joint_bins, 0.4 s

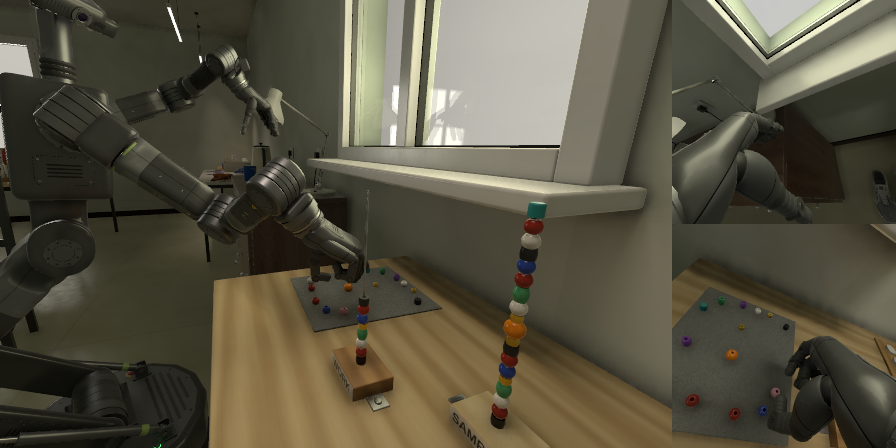R joints 52 14 78 98 -11 -100 -48, 353 -626 67, 10 14 -98, 81 -59 0, 14, tips 17 26 107, 17 68 108, 6 43 74, -10 40 66, -21 39 59. L joints 116 3 -80 82 73 -97 77, 497 -86 362, 0 0 -100, -100 0 0, 96, tips 15 12 123, 21 -106 124, 4 -106 125, -13 -107 122, -28 -104 102. Torso joints 243. Camera -2 -1010 315, 65 72 -25, 74 -67 2

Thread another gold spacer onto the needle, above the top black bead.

139 107 105 98 109 172 155 38 128 128 128 128 128 128 128 128 128 128 128 128 128 128 128 128 128 128 128 128 128 128 255 128 128 128 128 128 128 128 128 128 128 128 128 128 128 128 128
